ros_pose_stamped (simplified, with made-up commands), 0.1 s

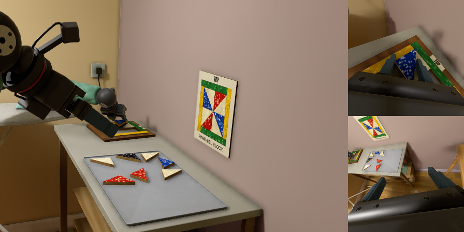R 466 -568 372, 74 32 -60, 31 -94 -12, 110. L 894 559 49, 49 58 -65, 76 -65 0, 52. Base. Camera 311 -1188 540, 44 87 -24, 90 -44 7
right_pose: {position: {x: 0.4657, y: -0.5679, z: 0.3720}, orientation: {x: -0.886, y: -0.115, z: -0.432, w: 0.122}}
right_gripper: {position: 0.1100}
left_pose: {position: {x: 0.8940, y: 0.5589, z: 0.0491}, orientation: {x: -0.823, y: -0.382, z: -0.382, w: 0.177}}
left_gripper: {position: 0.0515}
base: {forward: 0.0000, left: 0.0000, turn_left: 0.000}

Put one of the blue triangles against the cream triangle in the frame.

right_pose: {position: {x: 0.4657, y: -0.5680, z: 0.3720}, orientation: {x: -0.886, y: -0.115, z: -0.432, w: 0.122}}
left_pose: {position: {x: 0.8942, y: 0.5575, z: 0.0471}, orientation: {x: -0.823, y: -0.382, z: -0.382, w: 0.177}}
left_gripper: {position: 0.0418}
